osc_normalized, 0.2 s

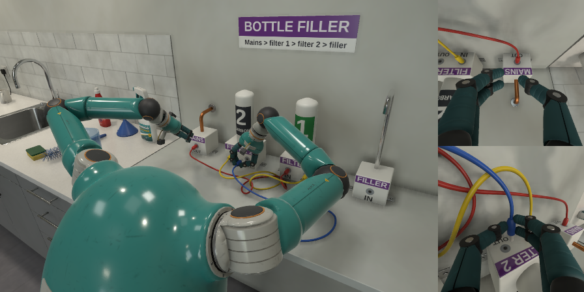R 527 69 61, 1 50 -87, -12 86 50, 8, tips 0 -13 144, 12 11 146, -12 13 146. L 488 297 139, 69 6 -72, -2 100 6, 23, tips 0 21 145, 12 -19 147, -12 -20 146. Base. Camera -294 -436 628, 72 52 -46, 56 -83 -6

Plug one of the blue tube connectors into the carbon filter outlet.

[0.061, 0.010, -0.076, 0.005, 0.074, -0.047, 1.00, 0.000, 0.000, 0.000, 0.000, 0.000, 0.000, 0.000, 0.000, 0.000, 0.000, 0.000, 0.000, 0.000, 0.000, 0.000, 0.63, 0.000, 0.000, 0.000, 0.000, 0.000, 0.000, 0.000, 0.000, 0.000, 0.000, 0.000, 0.000]
